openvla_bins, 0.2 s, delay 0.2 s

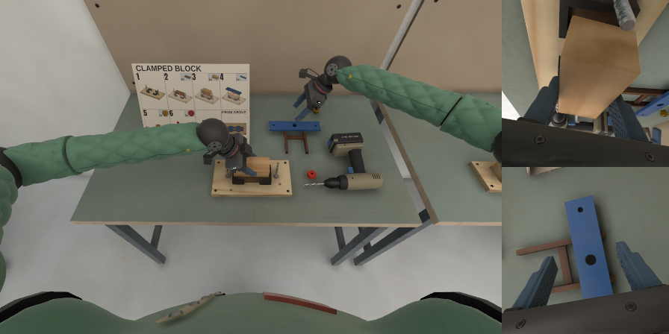R 185 -220 924, -50 49 72, 2 -82 57, 71. L 5 -7 784, 52 38 77, 1 -90 43, 55. Base. Head 0 54. Camera 1512, 0 -58 -82

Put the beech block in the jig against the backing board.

128 128 128 128 128 128 165 129 130 130 128 128 128 113 128 128 128 128 128
